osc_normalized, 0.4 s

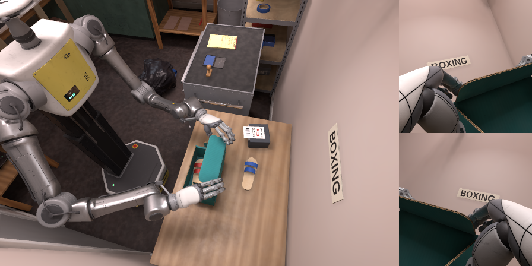R 790 -180 247, 49 62 -61, 66 19 72, 104, tips 9 -9 133, 25 112 135, 6 113 135, -11 114 131. L 773 23 247, 58 -53 -62, -69 9 -72, 104, tips 9 10 133, 25 -113 135, 7 -113 136, -11 -113 132. Base. Camera 882 -419 1083, -22 47 -85, 94 33 -6

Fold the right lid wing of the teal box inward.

[-0.152, 0.090, -0.106, -0.358, 0.074, 0.116, -0.98, 0.000, 0.007, -0.001, 0.000, 0.000, 0.000, 0.000, 0.000, 0.000, 0.000, 0.000, 0.000, -0.133, -0.111, -0.110, 0.326, 0.144, -0.109, -1.00, 0.000, 0.000, 0.000, 0.000, 0.000, 0.000, 0.000, 0.000, 0.000, 0.000, 0.000, 0.000, 0.000, 0.000, 0.000]
